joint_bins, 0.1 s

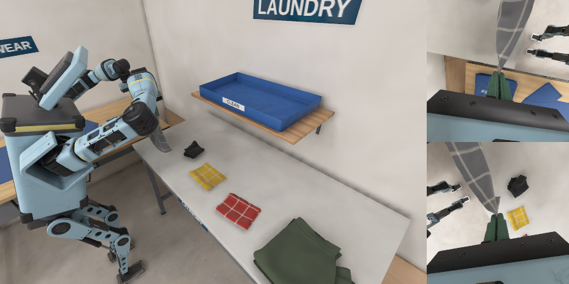R joints 132 29 -89 97 -76 96 -11, 484 -114 351, 13 0 -99, 97 -18 13, 2. L joints 121 41 -79 101 100 -100 -29, 487 186 330, 9 -9 -99, -100 1 -9, 2. Torso joints 462. Base. Camera 138 -1071 860, 48 65 -59, 78 -62 -6

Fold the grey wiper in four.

126 130 128 132 125 126 118 6 130 128 127 132 125 125 131 1 128 128 128 128
